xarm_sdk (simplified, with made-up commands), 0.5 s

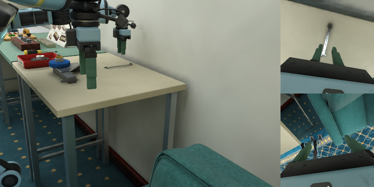R 394 -392 185, 0 0 -100, 0 -100 0, 110. L 684 362 83, -1 0 -100, 24 -97 0, 32. Base. Camera 304 -1033 380, 31 88 -35, 95 -32 3
right.set_servo_cartesian([393.7, -391.8, 185.5, 180.0, 0.0, 0.0])
right.set_gripper_position(850)
left.set_servo_cartesian([684.4, 362.4, 83.0, -179.7, 0.7, 14.1])
left.set_gripper_position(244)
base.move(0.0, 0.0, 0.0)

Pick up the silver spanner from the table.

right.set_servo_cartesian([393.5, -391.5, 185.7, 180.0, 0.0, 0.0])
left.set_servo_cartesian([686.2, 362.6, 45.6, -179.5, 0.1, 14.3])
left.set_gripper_position(247)
